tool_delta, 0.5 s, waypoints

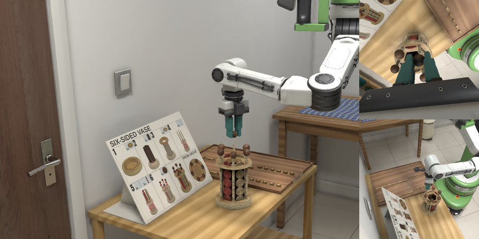R 171 532 1627, 0 100 0, 90 0 43, 23. Base. Camera 774, -1 28 96, 100 3 0

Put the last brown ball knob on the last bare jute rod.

R500502513500500500498 B500500500
